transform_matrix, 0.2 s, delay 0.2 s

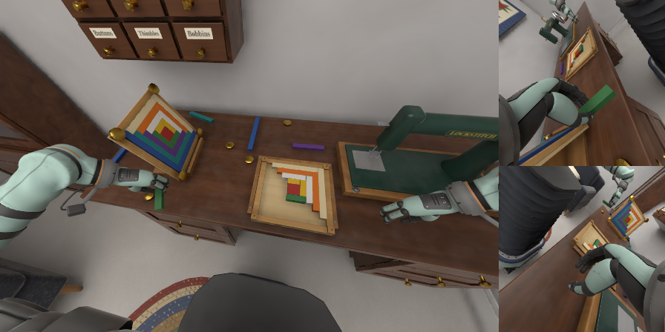R 398 -306 77, 0 0 -100, 0 100 0, 26, tips 13 20 104, 20 59 105, 6 59 105. L 362 333 98, 15 1 -99, -40 91 -5, 15, tips 13 -26 104, 20 -53 106, 6 -54 105. Base. Head 11 41. Camera 199 10 514, 56 15 -81, 19 -98 -5
right matrix: -1.000 -0.002 -0.003 0.398 -0.002 1.000 0.002 -0.306 0.003 0.002 -1.000 0.077; gripper: 0.026; thumb: 0.013 0.020 0.104; index: 0.020 0.059 0.105; middle: 0.006 0.059 0.105
left matrix: -0.903 -0.402 0.150 0.362 -0.405 0.914 0.013 0.333 -0.142 -0.049 -0.989 0.098; gripper: 0.015; thumb: 0.013 -0.026 0.104; index: 0.020 -0.053 0.106; middle: 0.006 -0.054 0.105
base: 0.000 0.000 0.000
head: 0.200 0.722

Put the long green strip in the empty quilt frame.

right matrix: -1.000 -0.003 -0.001 0.398 -0.003 1.000 0.004 -0.306 0.001 0.004 -1.000 0.077; thumb: 0.012 0.021 0.104; index: 0.020 0.058 0.105; middle: 0.006 0.058 0.105
left matrix: -0.973 -0.193 0.125 0.377 -0.198 0.980 -0.027 0.226 -0.117 -0.051 -0.992 0.087; gripper: 0.000; thumb: 0.014 -0.041 0.099; index: 0.019 -0.045 0.103; middle: 0.005 -0.046 0.102
